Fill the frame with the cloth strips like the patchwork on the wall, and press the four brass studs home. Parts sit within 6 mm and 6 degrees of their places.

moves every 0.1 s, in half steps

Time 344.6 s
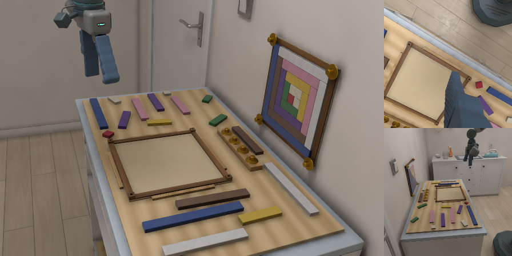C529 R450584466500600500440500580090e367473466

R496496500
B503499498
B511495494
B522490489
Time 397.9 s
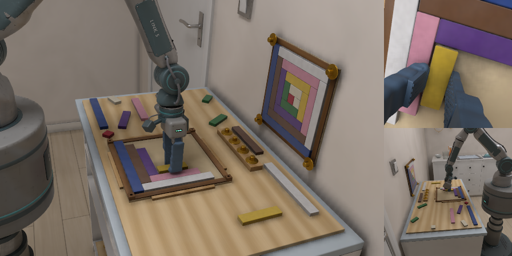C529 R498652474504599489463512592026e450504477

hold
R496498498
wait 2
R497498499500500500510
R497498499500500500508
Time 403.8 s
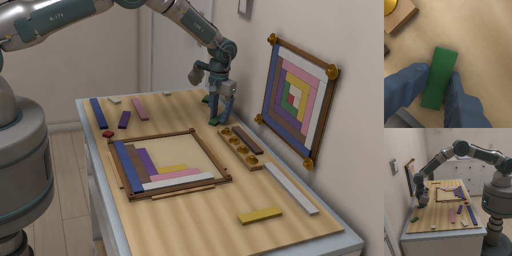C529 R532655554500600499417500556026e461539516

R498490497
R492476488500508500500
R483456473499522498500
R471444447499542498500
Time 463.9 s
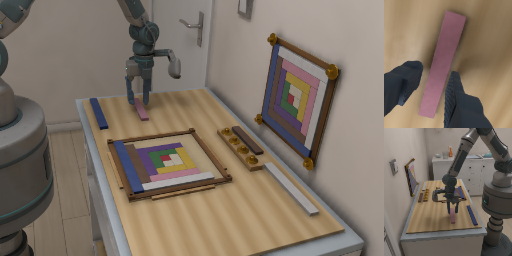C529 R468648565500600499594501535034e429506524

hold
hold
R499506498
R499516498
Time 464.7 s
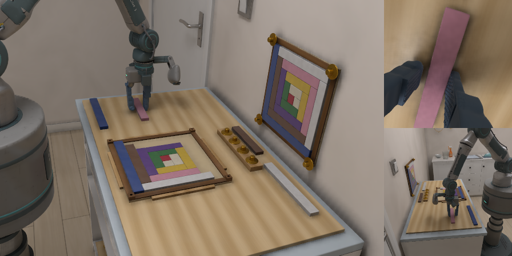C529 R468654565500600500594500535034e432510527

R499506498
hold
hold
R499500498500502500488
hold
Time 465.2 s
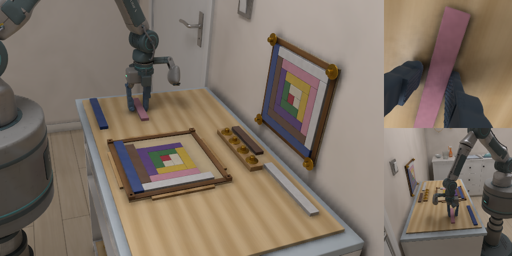C529 R468655565500600500594500534034e432511527

hold
hold
hold
hold
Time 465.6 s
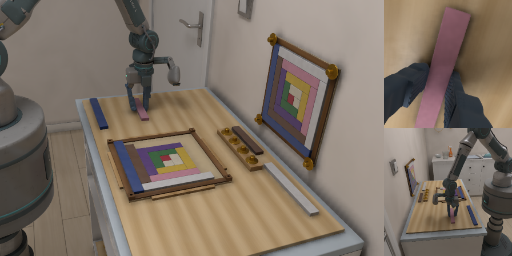C529 R468655565500600500594500534026e432511527

R499496498500500500495
R501490497
R501476494
R505456490
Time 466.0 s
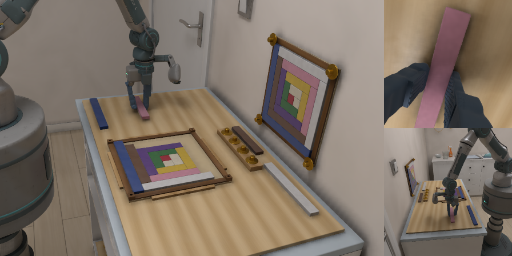C529 R468652565500600500594500534026e431509526

R516446473501500502500
R532446449499498503500
R547460425498498504500
R560478405498500504500
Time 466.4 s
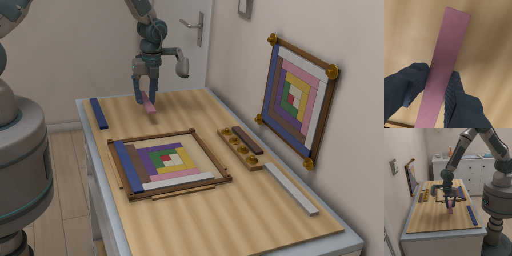C529 R476642553498600500594502535026e432503517

R570492394498500504500
R572496390498498504500
R572498390498498504500
R569498389498498504500
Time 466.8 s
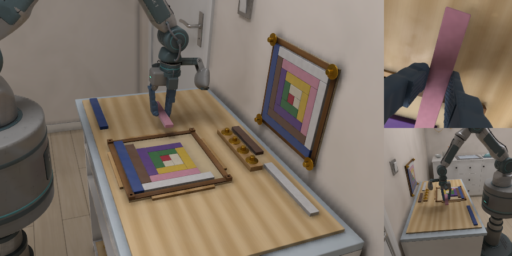C529 R491642530494600499593506536026e441503505

R569498389495498503500
R572498390495498503500
R573502392
R571508393498500504500
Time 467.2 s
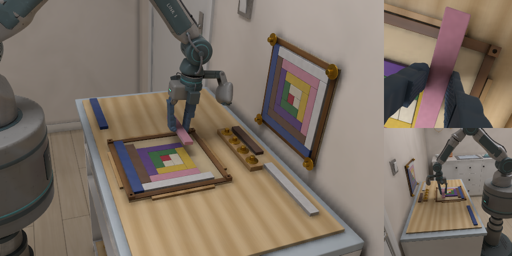C529 R507642507491600497593510537026e450507492

R565514401498500504500
R555520415497498502500
R538518440
R519510467
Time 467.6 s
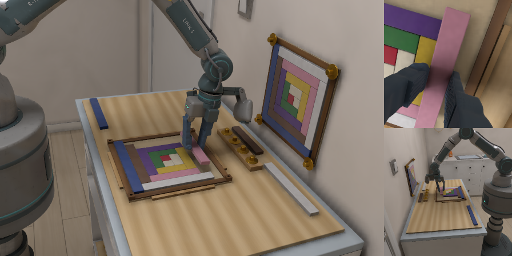C529 R517646491488599496592512537026e458514483

R509504487497500499500
R501500497
hold
hold
hold
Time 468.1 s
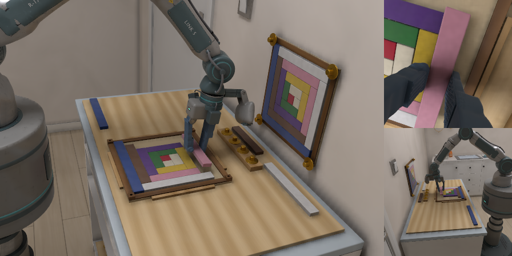C529 R518647490488599495592513537026e459515483

hold
hold
R498498504
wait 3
R496504500
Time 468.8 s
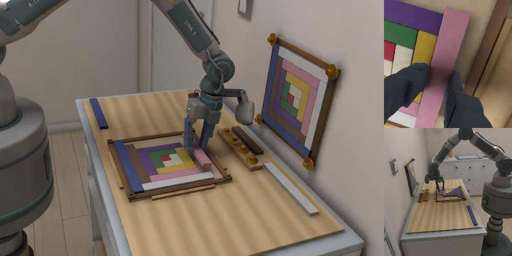C529 R518647491488599495592513537026e459515483

R496510500
R496516500
R497518499
R497514499
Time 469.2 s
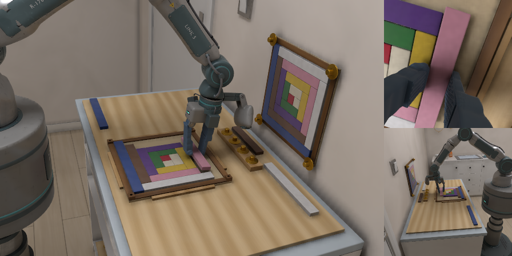C529 R518650491488599495592513537026e460517483

R496508498502500499500
R496502498
R495498496
R496498498
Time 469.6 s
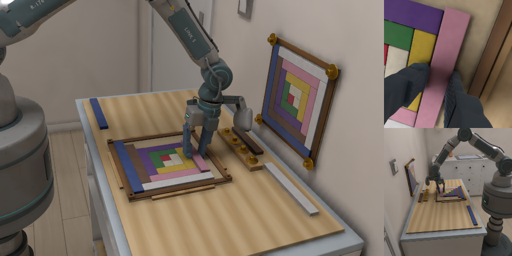C529 R517652490489599496592512537026e461517483

hold
hold
hold
R497496499500500500510
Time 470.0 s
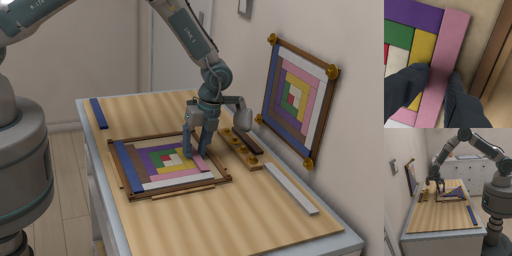C529 R517652490489599496592512537026e461517483

R497496499500500500508
hold
hold
R498498501
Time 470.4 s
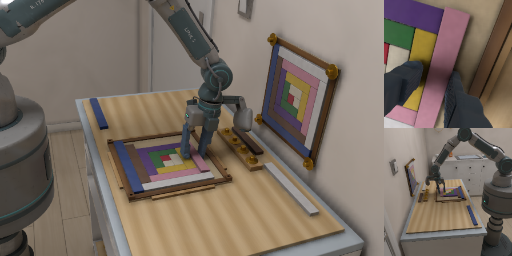C529 R517652490489599496592512537034e461517482

R502496503
R505492504500498500500
R502486503500492500500
R499474503500478500500
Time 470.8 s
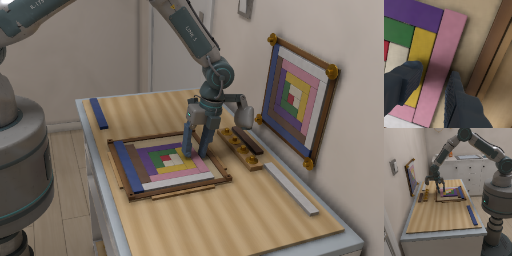C529 R518651490488599496591512540034e461517483

R496458505501456497500
R495448508501434497500
R495450510501416497500
R499464513503404498500
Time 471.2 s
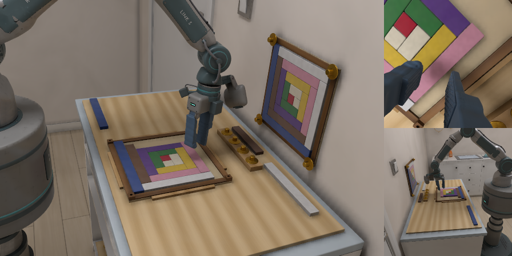C529 R518641492494599492558510581034e455511484

R502482515503400498500
R509494518504400500500
R517496523504400500500
R526496526504400500500
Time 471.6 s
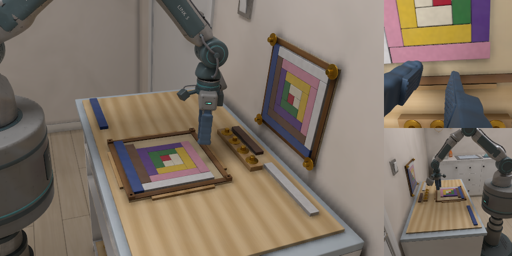C529 R521640496500600493488507599034e453509486

R533498529503400501500
R542498532503400501500
R549498535504400502500
R556496540504400502500
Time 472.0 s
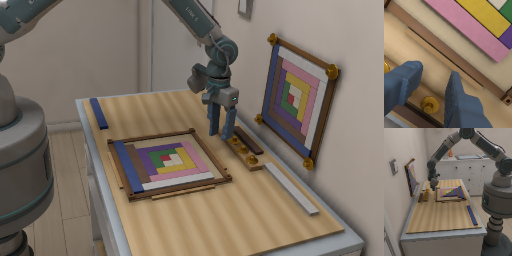C529 R531640503503600497424504565034e456513488

R563500543502400503500
R571504545501400502500
R575514547501402502500
R571524545501410502500
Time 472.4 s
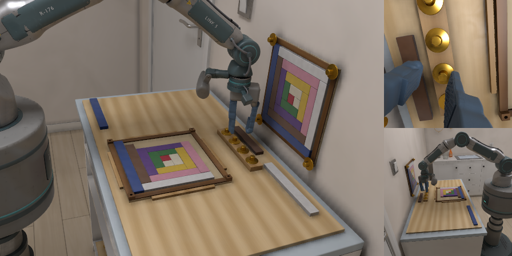C529 R546642513501600500400501498034e464526492

R563534538501422502500
R546530528500444500500
R526518514500468500500
R509506506501486497500
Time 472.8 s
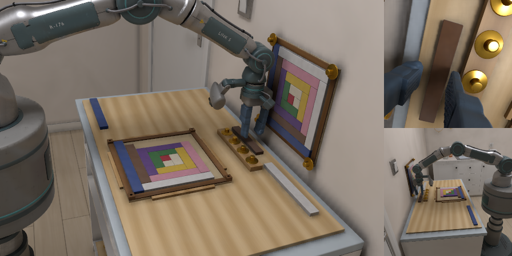C529 R555648518499600500407499464034e471543495

R501500502501496497500
hold
hold
hold
R494506499
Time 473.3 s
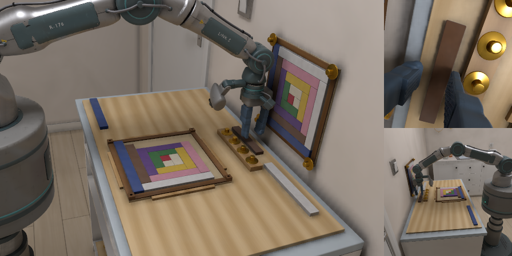C529 R555648518500600500407500463034e471543495

R492514498
R493518497
R496514498
R497506499
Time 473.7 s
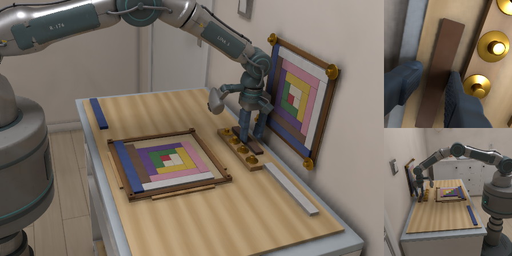C529 R555651517500600500407500463034e472544495

R498500501
R501498502
R501498502
R501500502
